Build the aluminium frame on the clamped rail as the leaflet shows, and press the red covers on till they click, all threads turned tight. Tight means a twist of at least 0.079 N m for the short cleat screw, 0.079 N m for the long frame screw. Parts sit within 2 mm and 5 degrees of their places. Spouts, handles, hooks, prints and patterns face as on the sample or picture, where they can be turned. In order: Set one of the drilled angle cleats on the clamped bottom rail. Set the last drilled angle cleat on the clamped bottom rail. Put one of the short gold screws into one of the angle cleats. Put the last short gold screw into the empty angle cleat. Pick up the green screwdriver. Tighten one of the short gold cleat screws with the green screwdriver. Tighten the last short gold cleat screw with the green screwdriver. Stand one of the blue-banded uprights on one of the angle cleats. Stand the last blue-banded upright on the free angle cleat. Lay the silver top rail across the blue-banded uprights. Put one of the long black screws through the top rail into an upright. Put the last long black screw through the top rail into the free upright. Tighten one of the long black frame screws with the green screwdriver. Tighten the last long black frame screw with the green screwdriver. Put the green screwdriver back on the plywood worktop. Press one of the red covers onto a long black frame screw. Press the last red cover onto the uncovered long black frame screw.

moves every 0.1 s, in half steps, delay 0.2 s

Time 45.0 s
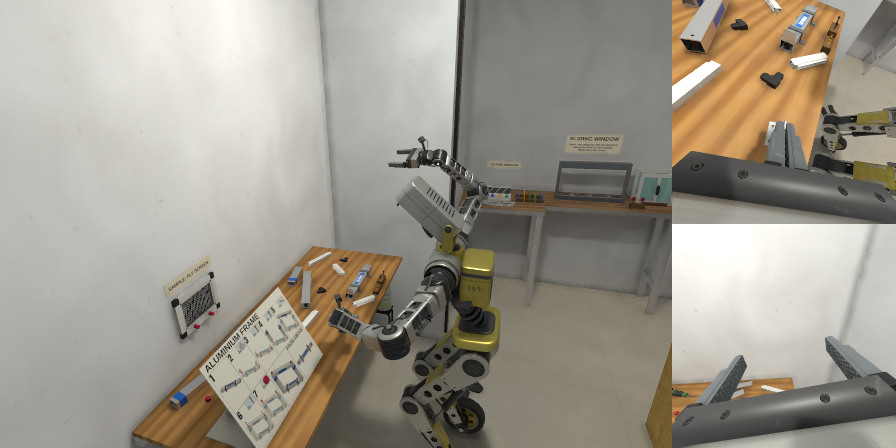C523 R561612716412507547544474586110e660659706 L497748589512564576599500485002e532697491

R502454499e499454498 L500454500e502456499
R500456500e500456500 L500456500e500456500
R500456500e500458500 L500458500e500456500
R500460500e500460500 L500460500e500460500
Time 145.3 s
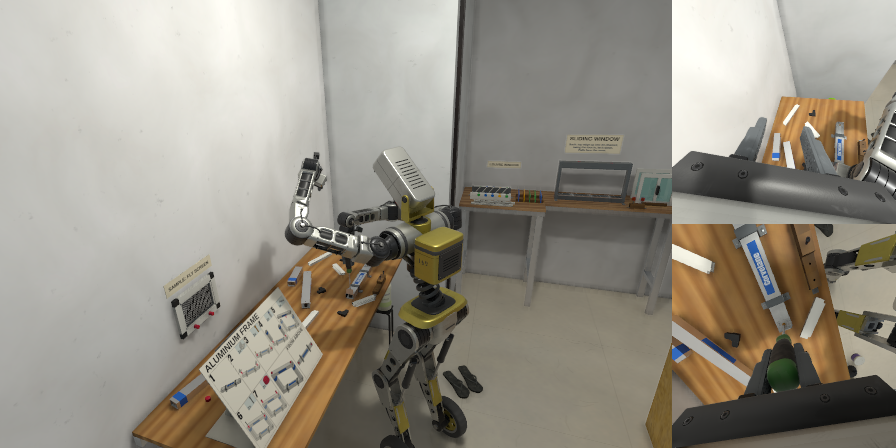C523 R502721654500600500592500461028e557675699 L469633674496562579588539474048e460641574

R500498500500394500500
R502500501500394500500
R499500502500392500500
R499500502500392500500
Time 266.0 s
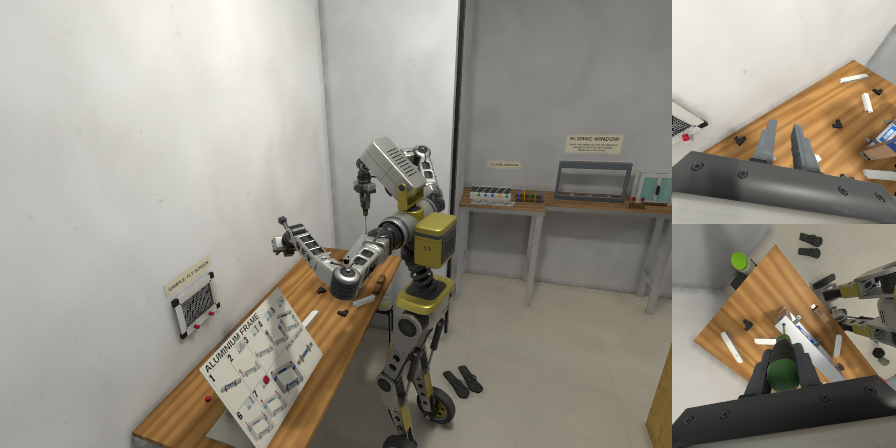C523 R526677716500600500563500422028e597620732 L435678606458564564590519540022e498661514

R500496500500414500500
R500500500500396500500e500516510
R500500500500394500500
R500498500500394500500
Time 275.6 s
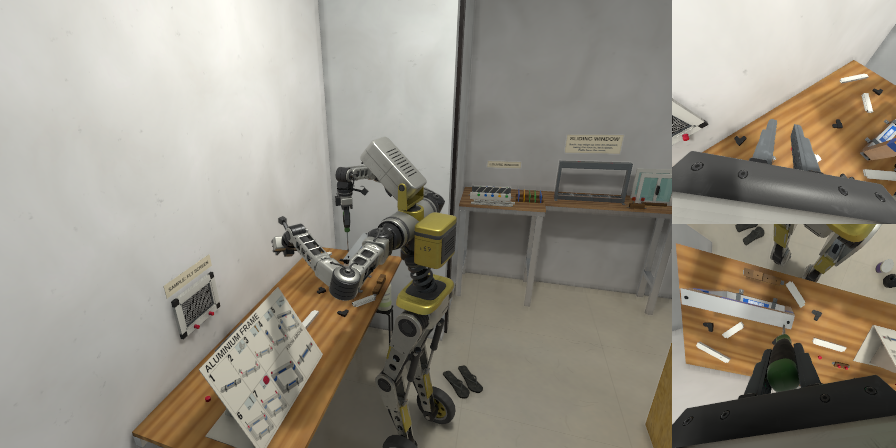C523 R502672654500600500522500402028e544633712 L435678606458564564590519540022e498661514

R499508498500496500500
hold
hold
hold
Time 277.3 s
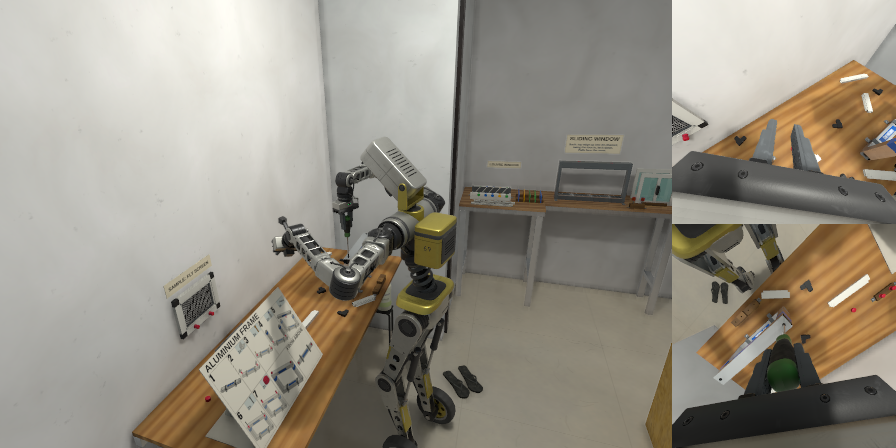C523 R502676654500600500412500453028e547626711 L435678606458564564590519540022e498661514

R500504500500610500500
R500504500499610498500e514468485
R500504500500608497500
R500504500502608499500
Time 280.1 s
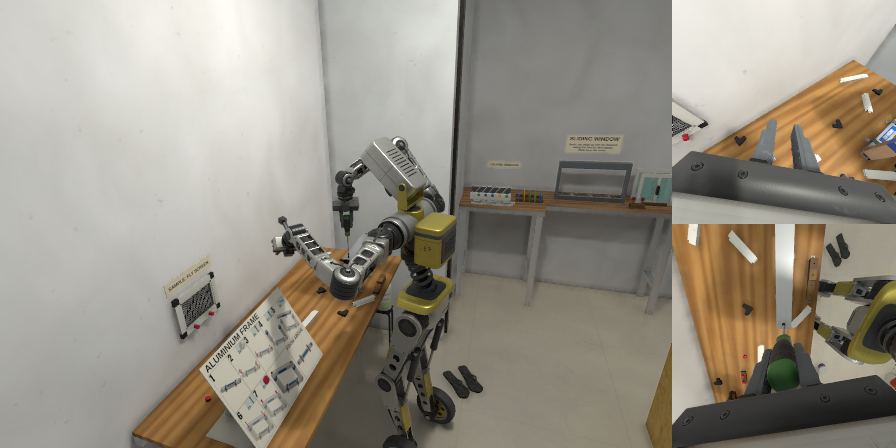C523 R502675654500600500599500515028e561601693 L435678606458564564590519540022e498661514

R500500500500394500500
R500500500500394500500
R498500501500394500500
R500500500500394500500e482530523
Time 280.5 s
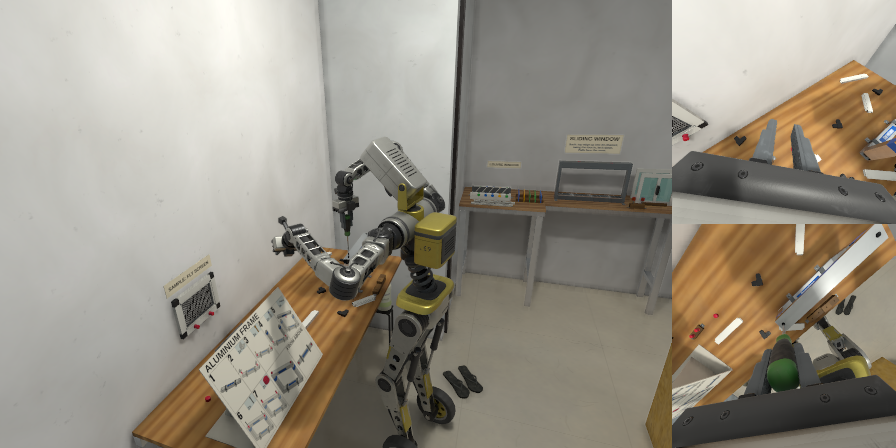C523 R502675654500600500566500575028e556608701 L435678606458564564590519540022e498661514

R500500500500394500500
R500500500500394500500
R500500500500394500500
R500500500500392500500e485528514
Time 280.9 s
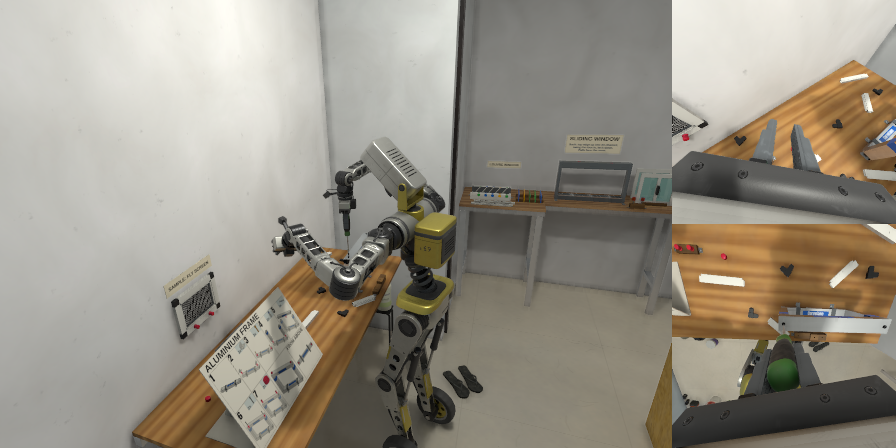C523 R502675654500600500482500598028e552615706 L435678606458564564590519540022e498661514

R500500497500392500500
R500500497500394500500e487524510
R500500500500394500500e489520508
R500500500500394500500
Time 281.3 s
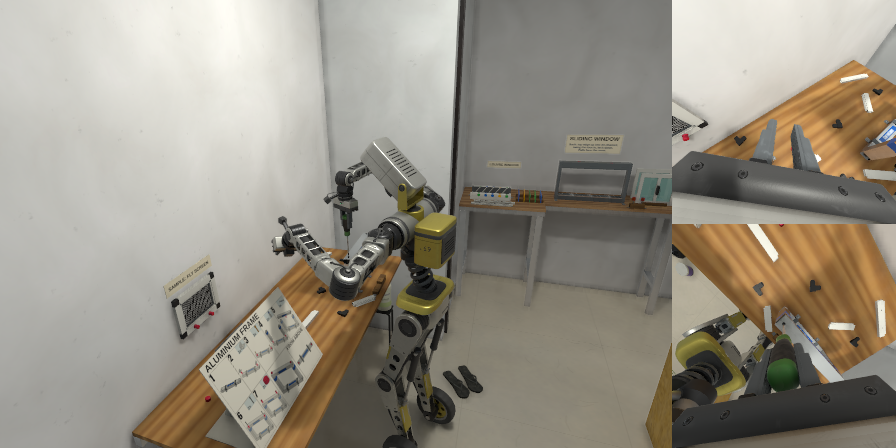C523 R502675654500600500422500563028e549621709 L435678606458564564590519540022e498661514

R500500500500394500500
R500500500500392500500e488526507
R502500499500392500500
R502500499500394500500
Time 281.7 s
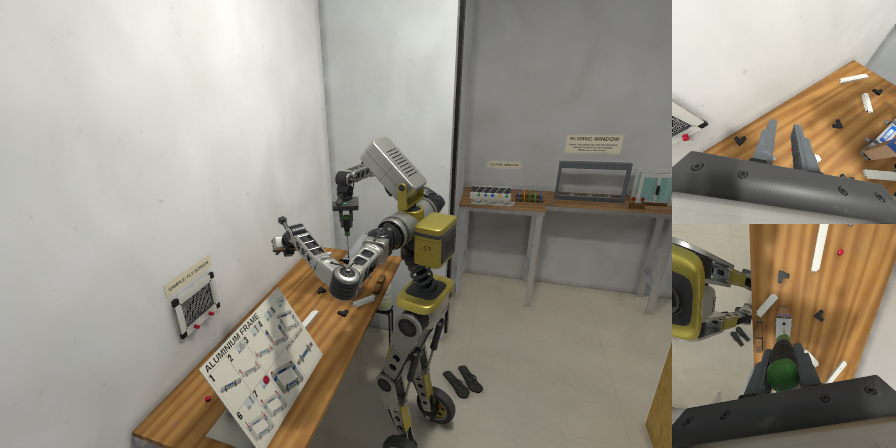C523 R502675654500600500402500478028e547626711 L435678606458564564590519540022e498661514

R500500500500394500500
R500500500502394499500
R500500500502392499500e490520500
R500502500500400500500
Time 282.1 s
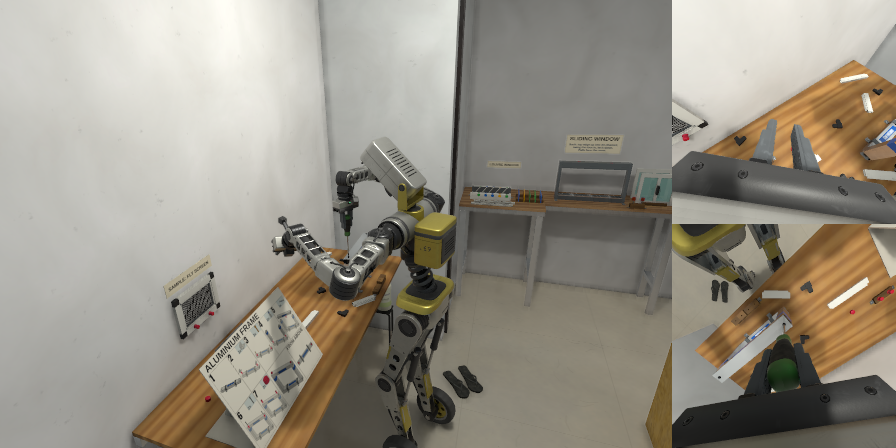C523 R502675654500600500439500420028e544633712 L435678607458564564590519540022e498661514

R500506500500438500500
R500512500500486500500
R500508500500542500500
R501506502500584500500
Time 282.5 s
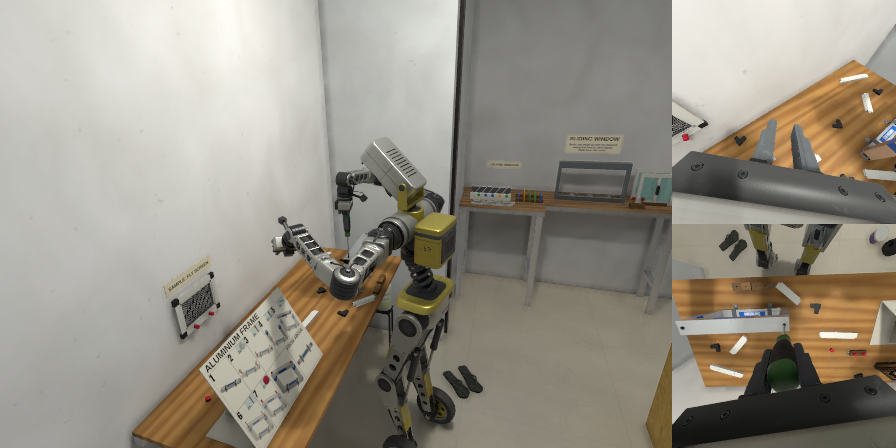C523 R502676654500600500477500403028e542636712 L435678606458564564590519540022e498661514

R500504500500604500500
R500504500499610498500e512472496
R498504501499610498500
R500504500500610500500
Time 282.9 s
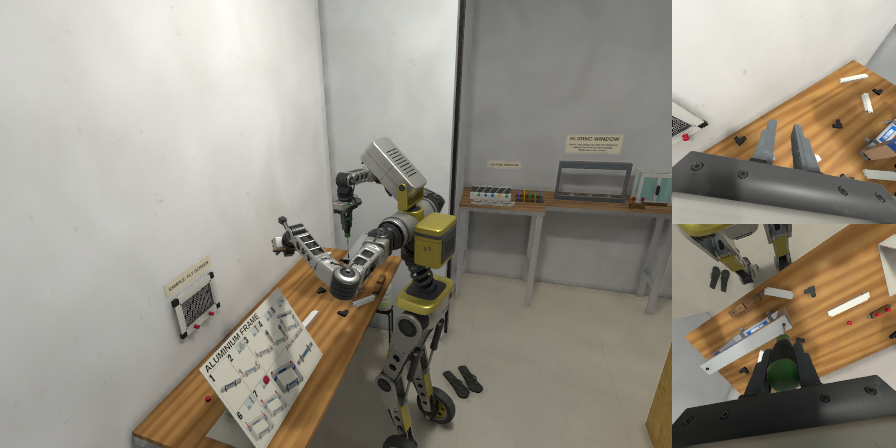C523 R502676654500600500416500445028e544631712 L435678606458564564590519540022e498661514

R500504500502610499500
R500504500500610500500
R501504502500608500500e514470492
R500504503500608500500
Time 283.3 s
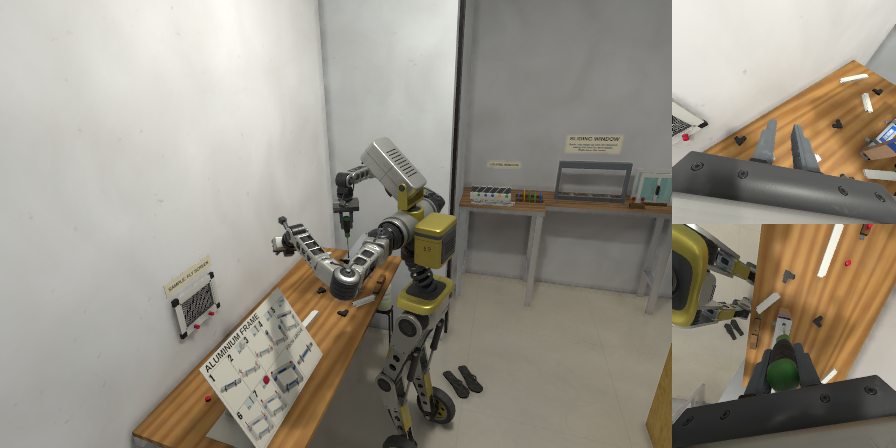C523 R502676654500600500401500513028e547626711 L435678606458564564590519540022e498661514

R498504501500610500500
R498504501500610500500
R500504500502610499500
R500504500502610499500
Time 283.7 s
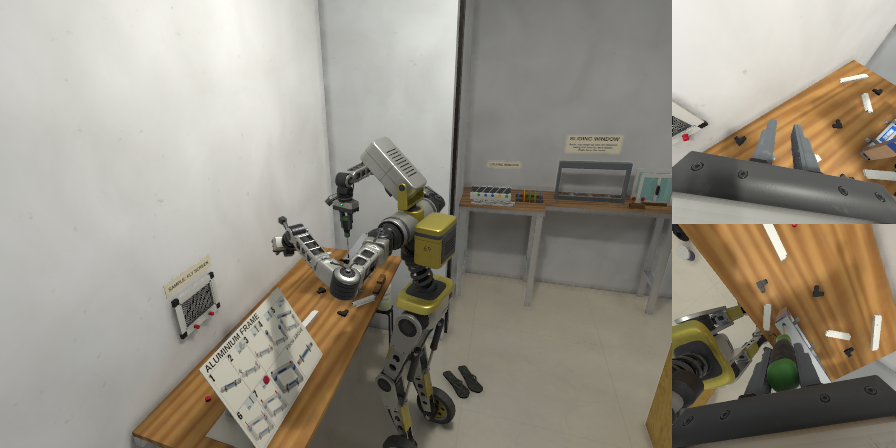C523 R502676654500600500441500581028e550620709 L435678606458564564590519540022e498661514

R500504500500608500500
R501504502500608500500
R501504502500610500500
R500504500502610499500
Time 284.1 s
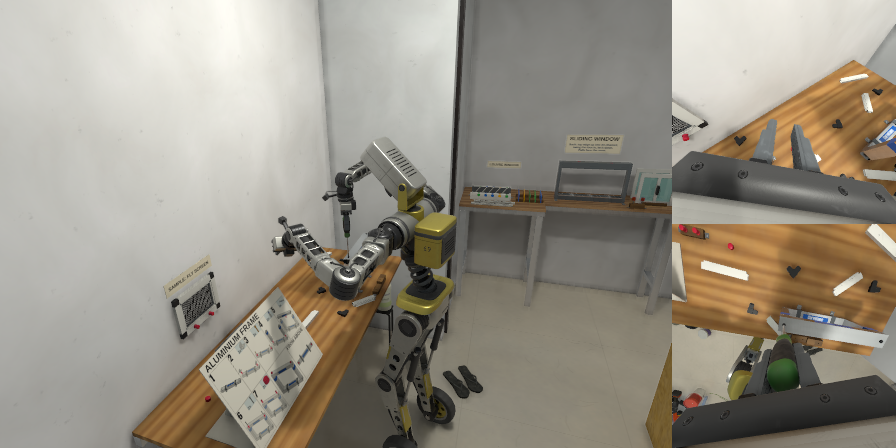C523 R502676654500600499527501596028e553613705 L435678606458564564590519540022e498661514

R500504500502610499500
R500504500500610500500
R501504502500608500500
R500504500500608500500e518466461
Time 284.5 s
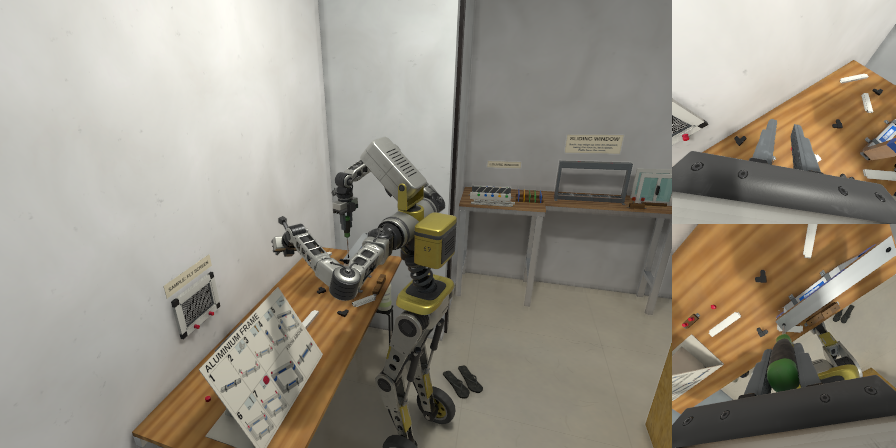C523 R502676654500600500583500555028e557607700 L435678606458564564590519540022e498661514

R500504500502610499500
R500504500502602499500
R498504501500564500500
R500504503500524500500
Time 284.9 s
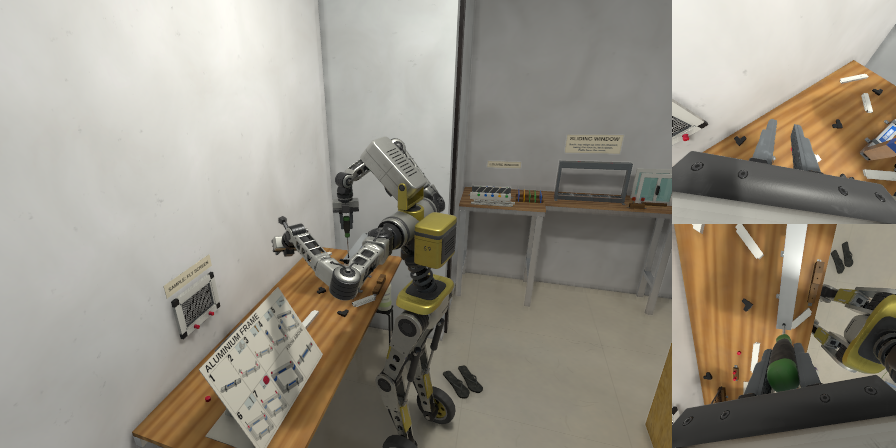C523 R502676654500600500597500475028e560600692 L435678606458564564590519540022e498661514

R500504503500506500500
R500504500
R500504500
R500502500
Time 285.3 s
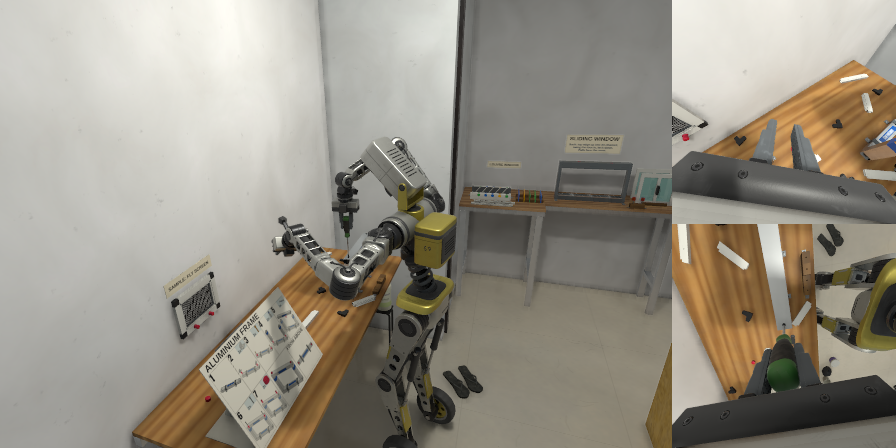C523 R502676654500600500595500470028e561600691 L435678606458564564590519540022e498661514

R500496500500496500500
R500490500500486500500
R498490501500450500500
R498494501500414500500
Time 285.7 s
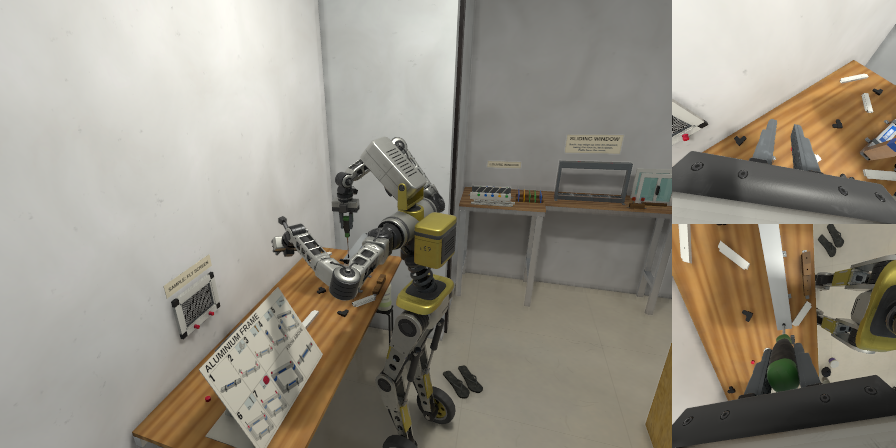C523 R502676654500600500597500474028e561600691 L435678606458564564590519540022e498661514

R500500500500398500500
R500500500500394500500
R500500500500394500500
R500500500500394500500e485528526
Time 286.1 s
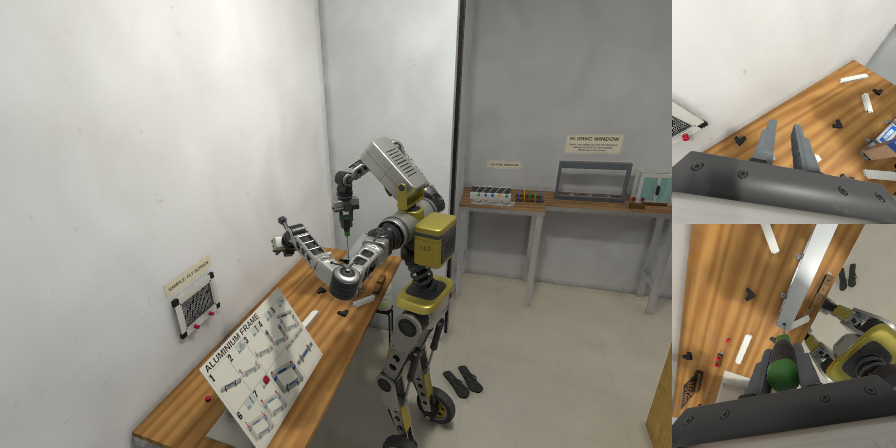C523 R502675654500600500590500544028e557606699 L435678606458564564590519540022e498661514

R500500500500394500500
R500500500500394500500
R500500500500394500500
R500500500500392500500
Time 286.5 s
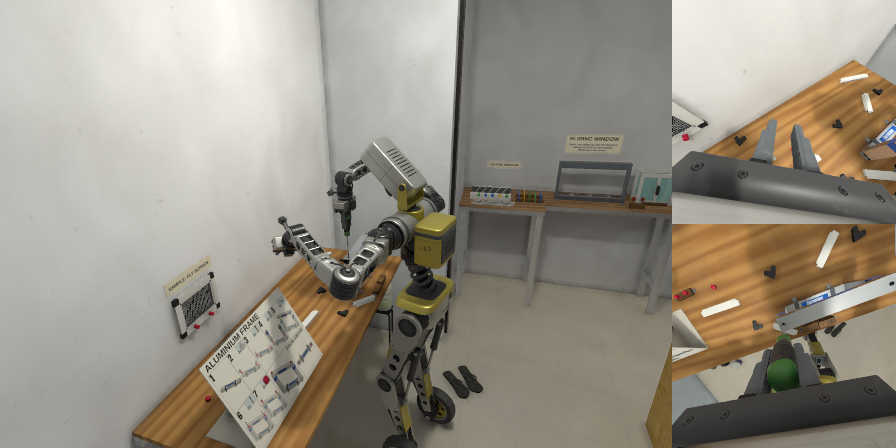C523 R502675654500600500522500598028e553612704 L435678606458564564590519540022e498661514

R500500500500392500500e485528516
R500500500500394500500
R502500499500394500500
R500500500500394500500
